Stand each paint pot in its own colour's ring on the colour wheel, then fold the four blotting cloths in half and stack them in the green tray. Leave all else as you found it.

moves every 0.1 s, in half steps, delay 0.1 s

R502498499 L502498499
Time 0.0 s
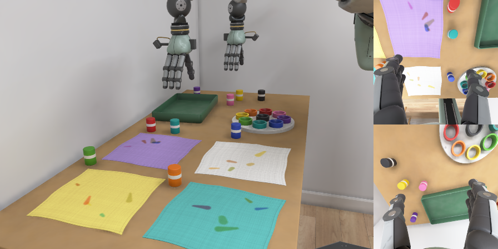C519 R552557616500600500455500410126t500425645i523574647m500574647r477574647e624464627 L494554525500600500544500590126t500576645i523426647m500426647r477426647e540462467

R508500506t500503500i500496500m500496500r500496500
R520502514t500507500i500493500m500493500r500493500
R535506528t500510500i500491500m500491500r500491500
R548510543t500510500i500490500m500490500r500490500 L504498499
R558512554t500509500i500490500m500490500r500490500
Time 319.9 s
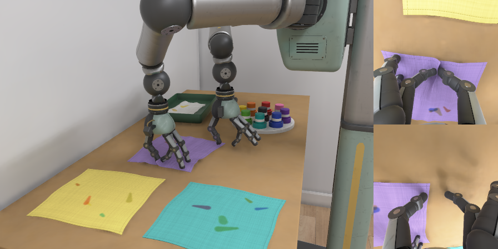C519 R528603510502600499591497459034t500474645i523603629m500526647r477603629e531505578 L476606482500600500407500537000t500512644i523423645m500495643r477422645e490498420

R450488521501502504500
R441494526
R439498527501502504500
R437502527502504506500
R439502527
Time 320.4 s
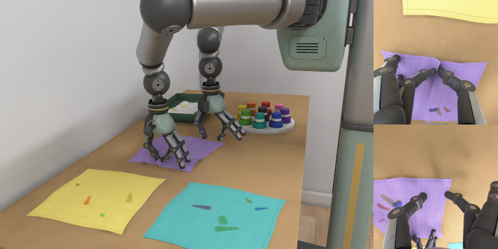C519 R514601516500600500591500458036t500473645i523603629m500526647r477603629e532502581 L476606482500600500407500537000t500512644i523423645m500495643r477422645e490498420

R439500527501502504500
R445500525501502504500
R458500520
R475498513
R489498506
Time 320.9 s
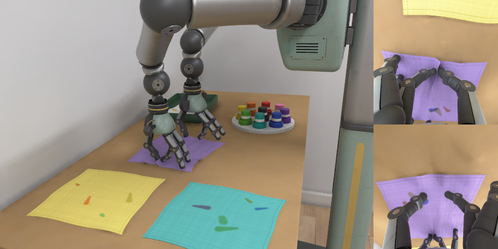C519 R499601522498600501590502456036t500473645i523603629m500526647r477603629e532501581 L476606482500600500407500537000t500512644i523423645m500495643r477422645e490498420

hold
hold
hold
hold
R503500503t500502500m500498500
R504502505t500504499i500499501m500493498r500499501
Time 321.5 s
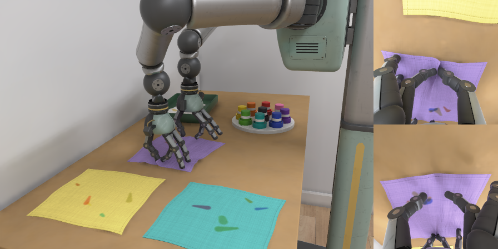C519 R498602522497600501590503456035t500473645i523603629m500526647r477603629e531501581 L476606482500600500407500537000t500512644i523423645m500495643r477422645e490498420

R504504505t500501500i500500501m500499500r500500501
R504504505t500503500m500495499
R502506506t500500501m500501501
R502506506
R503506503i500501499
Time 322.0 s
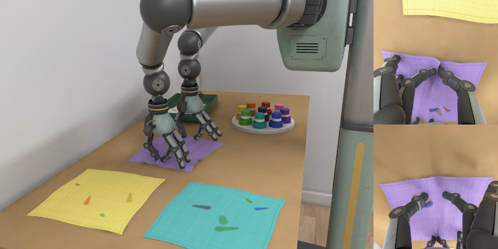C519 R498603523497600501590503456029t500475645i523601630m500522646r477602629e532502582 L476606482500600500407500537000t500512644i523423645m500495643r477422645e490498420

R503508501
R503506501m500501500
R503504501i500502498
hold
hold
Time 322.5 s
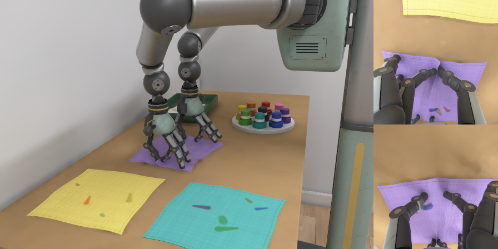C519 R498605524497600501590503456031t500475645i523601631m500523646r477602629e532503582 L476606482500600500407500537000t500512644i523423645m500495643r477422645e490498420

hold
hold
R503502501
hold
hold
R503502501
hold
Rm500501501
hold
Rm500502501
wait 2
Rt500504500i500502498m500498501
Rt500506500m500496501
Rm500496500
Rt500502500m500498500
Rt500511496i500501499m500482494r500498502
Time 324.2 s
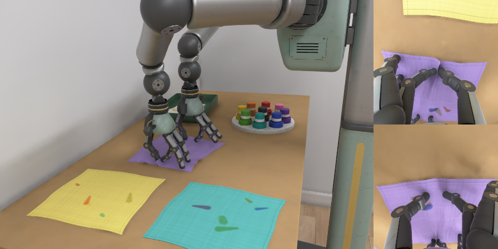C519 R499605524498600501590502456024t500479645i523600631m500522647r477602629e532503582 L476606482500600500407500537000t500512644i523423645m500495643r477422645e490498420

Rt500521491i500498502m500468485r500495505
Rt500523489i500494505m500466482r500494505
R502500499t500493503i500504497m500511506r500502498
R503498501t500491504i500504496 L503498501500500500500
Ri500504497m500513506
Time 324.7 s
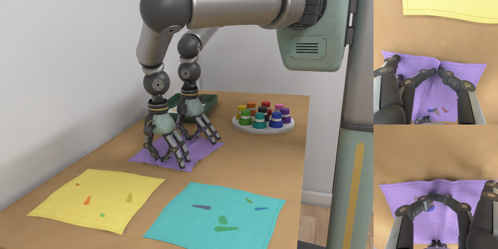C519 R498606524498600501590503456001t500488643i523598633m500507643r477599632e532504582 L476606482500600500407500537000t500512644i523423645m500495643r477422645e490498420

Ri500504496m500508502
Rt500497501m500507502
Rt500497501i500502498m500507502
Rt500497501i500501499m500507502
R503494501t500496501m500507502
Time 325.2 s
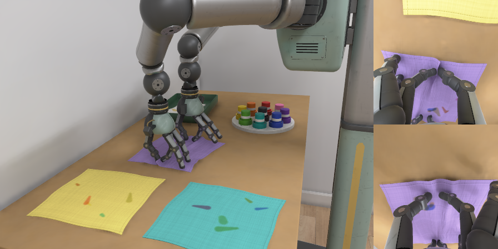C519 R498605524497600501590503456013t500483645i523602629m500514646r477602629e532503582 L476606482500600500407500537000t500512644i523423645m500495643r477422645e490498420

R504484501499500498500m500507502
R509480497t500498500m500503501
R518480492499500498500t500501500m500498500
R524486490499500498500m500497499
R526492489499500498500
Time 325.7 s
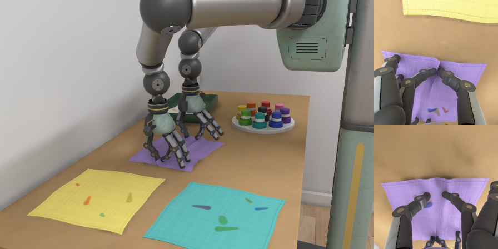C519 R501602522499600500590501456021t500481645i523602629m500519647r477602629e532502583 L476606482500600500407500537000t500512644i523423645m500495643r477422645e490498420

R519496494
Rm500499500
R504500501
hold
hold
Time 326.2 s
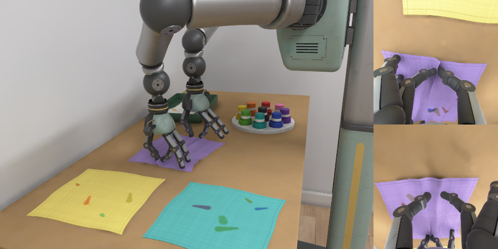C519 R504601521500600500590500456018t500481645i523602629m500517647r477602629e532502583 L476606482500600500407500537000t500512644i523423645m500495643r477422645e490498420

hold
Rt500487500m500491500
Rt500480500
Rt500480500
hold
hold
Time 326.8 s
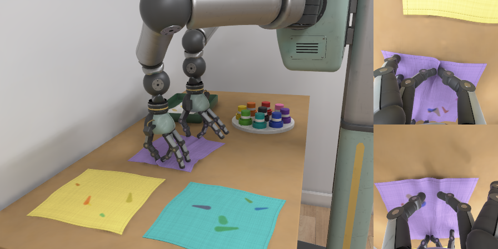C519 R504601521500600500590500456027t500464646i523602629m500509647r477602629e532502583 L476606482500600500407500537000t500512644i523423645m500495643r477422645e490498420

hold
hold
hold
hold
R503502501499500496500
R503506501496500495500
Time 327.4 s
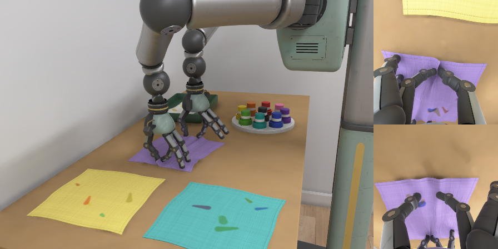C519 R504601521501600500590499456031t500460645i523602629m500508647r477602629e532502583 L476606482500600500407500537000t500512644i523423645m500495643r477422645e490498420

R503510501496500495500
R501512502498500494500
R503510501499500496500
R502508499
R503504501
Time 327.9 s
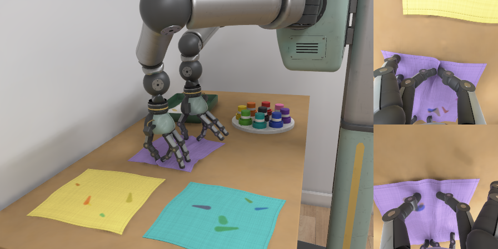C519 R504605521505600498590495456031t500460645i523602629m500508647r477602629e532504582 L476606482500600500407500537000t500512644i523423645m500495643r477422645e490498420

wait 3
R503502501
hold
R503504501
hold
Rt500499500
hold
hold
R504502501500500500500
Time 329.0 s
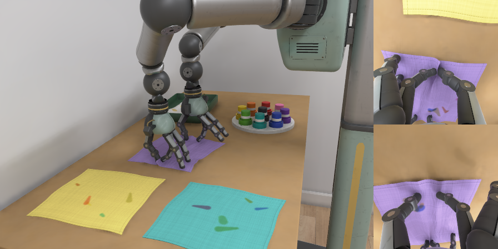C519 R503605521504600498590496456030t500460645i523602629m500508647r477602629e532504582 L476606482500600500407500537000t500512644i523423645m500495643r477422645e490498420

R504504501501500504500
R504504501501500504500
R503502501501500502500
hold
R503502501
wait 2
Rt500517500
hold
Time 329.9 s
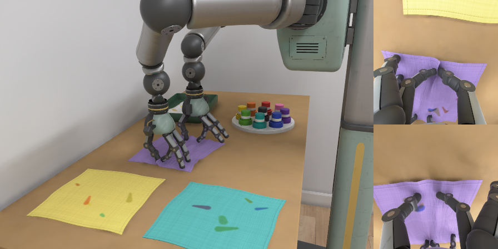C519 R504605521501600499590499456030t500460645i523602629m500508647r477602629e532504582 L476606482500600500407500537000t500512644i523423645m500495643r477422645e490498420

hold
Rt500517498
Rt500521497
Rt500522495
Rt500513497
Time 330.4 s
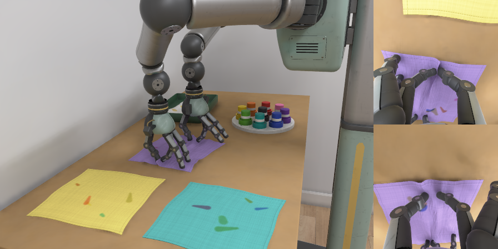C519 R503605521501600499590499456008t500482644i523602629m500509647r477602629e532504582 L476606482500600500407500537000t500512644i523423645m500495643r477422645e490498420

Rt500496500
Rt500490502
Rt500489502
R503502501
Rt500495501
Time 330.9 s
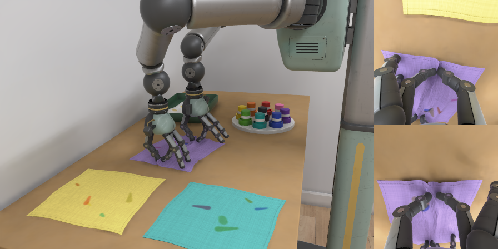C519 R504605521501600499590498456009t500481644i523602629m500507646r477602629e532505582 L476606482500600500407500537000t500512644i523423645m500495643r477422645e490498420

Rt500492501
Rt500504502
Rt500516499
R503502501
hold
hold
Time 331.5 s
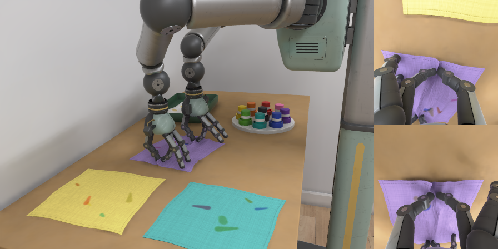C519 R503605521501600499590499456001t500489645i523602629m500508647r477602629e532504582 L476606482500600500407500537000t500512644i523423645m500495643r477422645e490498420

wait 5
L502498499
R508500499 L502496499
hold
Rt500507498
R504500501t500508498
Rt500509498
Rt500500499m500493497
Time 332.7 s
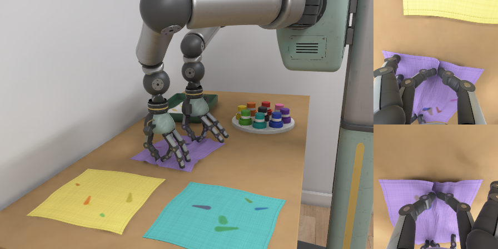C519 R503605521501600499590499456000t500492646i523602629m500510647r477602629e532504583 L476605482500600500407500537000t500512644i523423645m500495643r477422645e490498420

Rt500511494
hold
Rt500512494m500493497
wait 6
R503496501 L503494501
R503490501 L503488501
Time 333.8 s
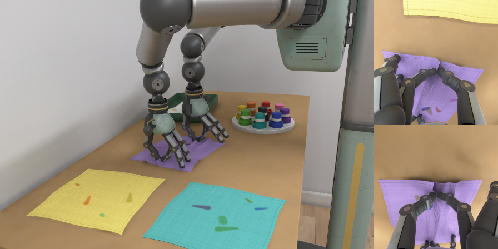C519 R504605521501600499590498456000t500493645i523602629m500510646r477602629e532504582 L476605482500600500407500537000t500512644i523423645m500495643r477422645e490498420

R501484502 L503484501
R501482502m500492497 L502482499
R501482502 L502480499
R501482502m500492497e499476496 L503480501
R501482502e496468493 L503480501
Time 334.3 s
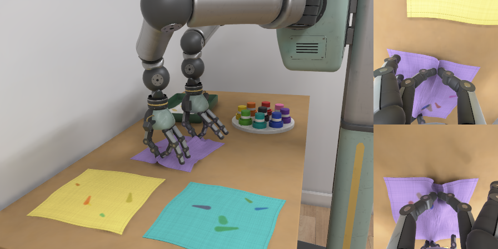C519 R503601521501600499590498456000t500494644i523602629m500511647r477602629e532501583 L476601482500600500407500537000t500512644i523423645m500495643r477422645e491496419

R501480502e498474494 L503482501
R502482499m500492497 L503484501
R502488499 L503488501
R503494501
hold
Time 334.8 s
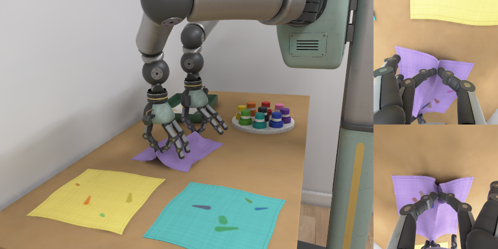C519 R503598521501600499590498456000t500494644i523602629m500511647r477602629e532497583 L476597482500600500407500537000t500512644i523423645m500495643r477422645e491494419

Rm500492497
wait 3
R503494501 L504492499
R501488502 L504486499
R501482502 L504480501
R501476502 L504476501
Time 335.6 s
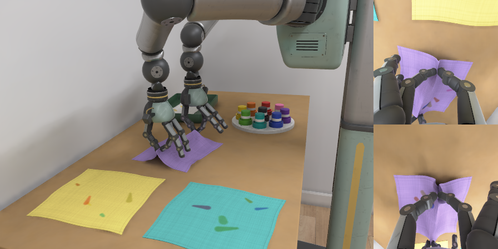C519 R503596521501600499590498456000t500494644i523602629m500511647r477602629e532495583 L476596482500600500407500537000t500512644i523423645m500495643r477422645e492493418

R499468503e501468496 L506468500
R497464503e501456491 L508464497
R497462505e503462495 L506462498
R497462505 L508462497
R497462505500498500500 L506462500
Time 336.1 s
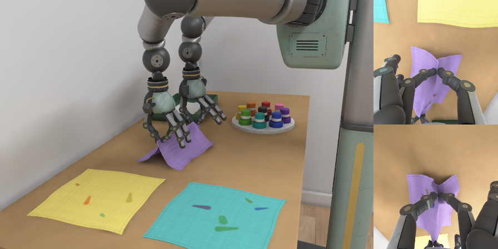C519 R502587522501600499590498456000t500494644i523602629m500511647r477602629e532486583 L477587482500600500407500537000t500512644i523423645m500495643r477422645e494490415

R497462503 L506462500e504476499
R499462503501498502500 L508462499e505468496
R497462505503496501500e504464494 L506460500e506474498
R497462503e507456489 L508462497e506476498
R499460503500496500500e508460493 L508462497e507472496
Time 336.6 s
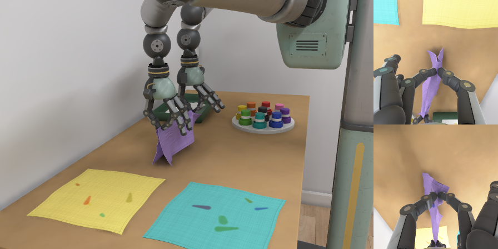C519 R500577523501600500591499458000t500494644i523602629m500511647r477602629e534478582 L478577481500600500407500537000t500512644i523423645m500495643r477422645e495483414

R499462503 L508462497e508476497
R497462505500498500500 L506460500e506482498
R497462505501498502500 L506462500500502500500e508480497
R497462503501496502500 L506464500e508474499
R499468503 L506466500e506478500
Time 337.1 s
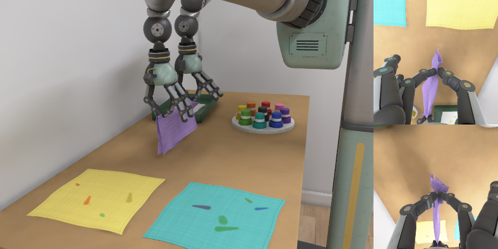C519 R499567524500600500592500461000t500494644i523602629m500511646r477602629e536471583 L479567480500600500407500538000t500512644i523423645m500495643r477422645e498477412

R499474503e508474493 L506472500e504486499
R501480502e508472491 L506480500e504490501
R501486502500498500500e508478491 L504486499e503490501
R503492501 Le501492502
L503496501
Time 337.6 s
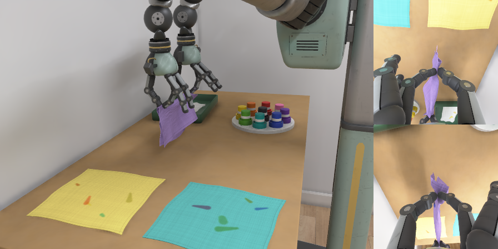C519 R498562524500600500593500462000t500494644i523602629m500511646r477602629e538465582 L480562480500600500407500538000t500512644i523423645m500495643r477422645e499474412

hold
hold
hold
hold
hold
